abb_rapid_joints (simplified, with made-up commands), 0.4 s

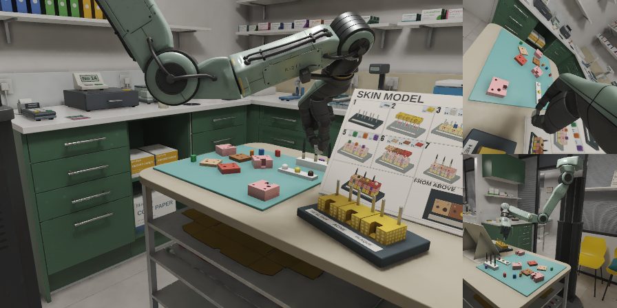R joints 46 23 87 38 -107 -96, 522 -288 151, 11 -11 -99, 51 86 -4, 4, tips 20 40 149, 21 71 150, 8 54 75, -13 52 67. Torso joints 813. Base. Camera -218 -681 347, 71 65 -27, 67 -74 1
MoveAbsJ [45.6,22.9,86.6,37.7,-107.0,-95.6], v10, fine, tool0;
g_MoveTo 3.8;
Set_thumb [19.6,39.7,148.8];
Set_index [21.5,71.3,150.4];
Set_middle [8.1,53.9,75.4];
Set_ring [-13.4,51.5,67.2];
Set_torso [812.5];
Set_base [0.0,0.0,0.0];

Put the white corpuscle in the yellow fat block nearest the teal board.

MoveAbsJ [55.2,22.9,82.3,35.7,-109.6,-111.6], v300, fine, tool0;
g_MoveTo 0.0;
Set_thumb [20.6,52.0,144.6];
Set_index [23.3,59.0,146.4];
Set_middle [8.1,53.5,75.7];
Set_ring [-13.4,51.5,67.1];
